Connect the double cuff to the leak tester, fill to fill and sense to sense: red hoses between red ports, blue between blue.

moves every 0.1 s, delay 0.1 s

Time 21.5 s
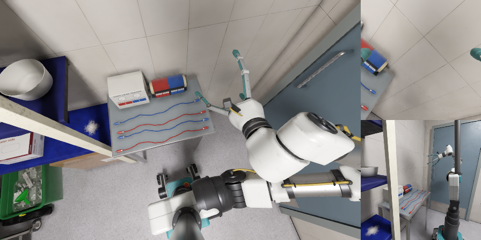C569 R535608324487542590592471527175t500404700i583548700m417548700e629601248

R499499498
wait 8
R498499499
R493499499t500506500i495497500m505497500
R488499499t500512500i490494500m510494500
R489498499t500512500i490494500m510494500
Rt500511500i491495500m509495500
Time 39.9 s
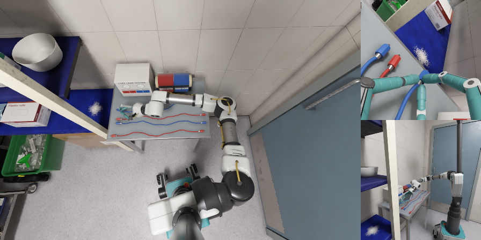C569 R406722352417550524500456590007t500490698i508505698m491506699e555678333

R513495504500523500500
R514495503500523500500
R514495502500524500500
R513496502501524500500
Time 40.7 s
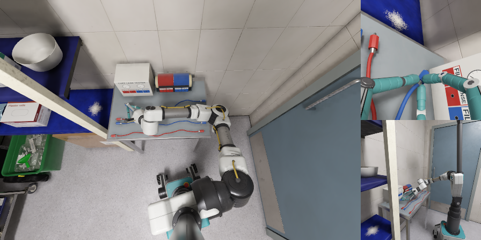C569 R418720357443550565549457576007t500490698i508505698m491506699e547690329

R515495504500523499500e471459513
R516496504500523499500e470467509
R515496504500523499500e470476504
R515496505500523500500e470483500
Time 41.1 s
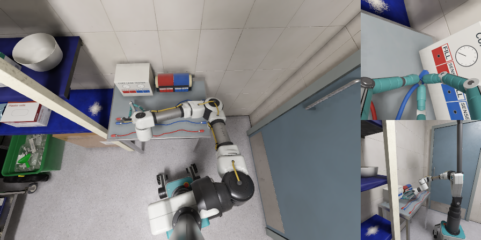C569 R425719360462550578567457560007t500490698i508505698m491506699e537678333

R513497505500523500500e469484499
R512498506500522499500e468483498
R508500508500522499500e466482496
R504500511500520499500e467483495
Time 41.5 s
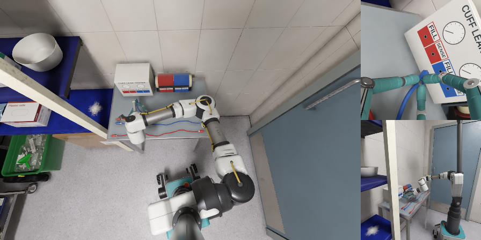C569 R431718363484550585581457540007t500490698i508505698m491506699e526672332

R501501509500517500500e472486494
R499501508500512500500e479489495
Re488494497
hold
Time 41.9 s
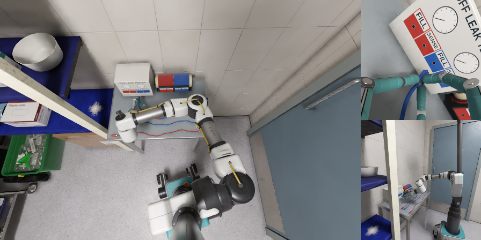C569 R433719366498550587586457527007t500490698i508505698m491506699e519669331

R500500500500501500500
R500499499
hold
hold
R499499504e500496501
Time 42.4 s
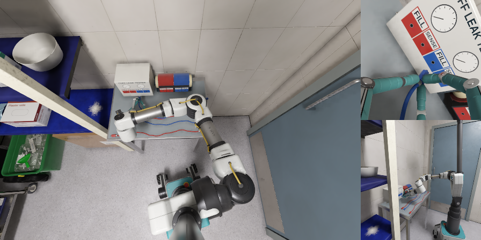C569 R433719366499550587586457526007t500490698i508505698m491506699e518668331

R498499509499501500500e499491501
R498498516e498485502
R498497520499502500500e499482502
R498498518e498483501
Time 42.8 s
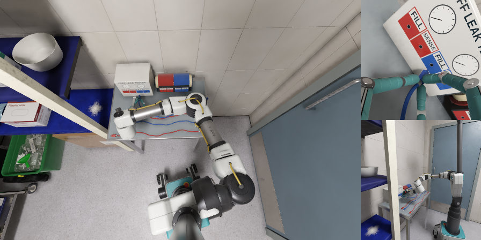C569 R432719371500551586587457525007t500490698i508505698m491506699e517663331

R499498515499501500500e498485501
R499498511e499488501
R500498510e500489501
R501498508e499489500
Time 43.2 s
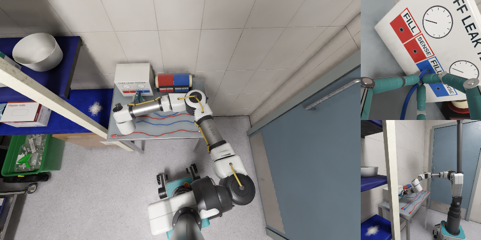C569 R432719375501552586587457525006t500490698i507504698m491505699e517658331

R501498507e500490500
Re500493500
hold
hold
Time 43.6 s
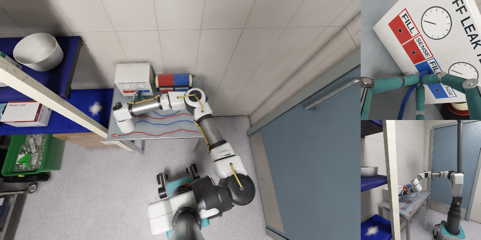C569 R432719377501552585587457525006t500490698i506504698m490505699e516656332

R501499505
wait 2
R502499508
R502498511e501494501
R503498514e501490501
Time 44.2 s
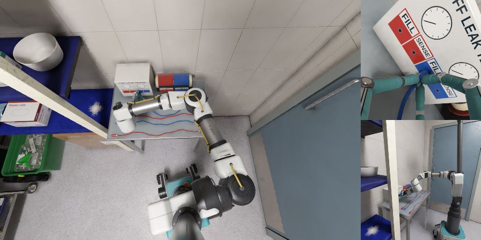C569 R432719377500552585587457526006t500490698i506504698m490504699e517656332

R504498516e502489501
R504498515e501493500
Re501496500
R501499504e496493498
